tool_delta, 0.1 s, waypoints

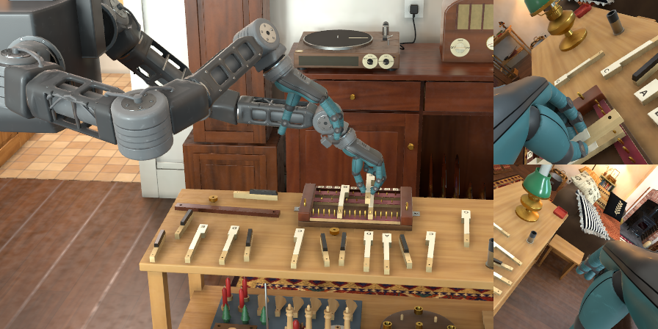R 108 612 1619, 0 100 0, 98 0 -18, 96, tips 15 -12 123, 21 106 124, 4 106 125, -13 107 122. L 288 926 1994, 3 100 0, -98 3 18, 8, tips 15 -35 124, 24 -59 125, 7 -58 126, -10 -43 56. Base. Camera 1019, -2 39 92, 100 4 0

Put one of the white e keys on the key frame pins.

R500500501500500500500 L488480512497501499492t501485495i499505499m499509496r500500500 B500500500
